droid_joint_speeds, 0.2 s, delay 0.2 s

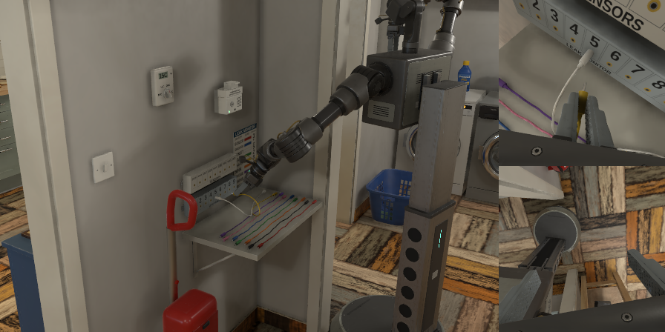R joints -8 141 63 134 -65 64 165, 280 -251 666, 0 0 -100, 34 -94 0, 110. L joints 12 61 -41 101 -23 -61 113, 477 535 128, 49 41 -77, 63 -77 -1, 11. Torso joints 931. Base. Camera -1027 1897 966, 68 -65 -34, -69 -73 0

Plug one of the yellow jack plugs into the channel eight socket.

[0.00, 0.00, 0.00, 0.00, 0.00, 0.00, 0.01, 0.00, 0.20, -0.12, -0.22, -0.26, 0.26, 0.52, -0.71, 1.00, 0.000, 0.000, 0.000, 0.00]
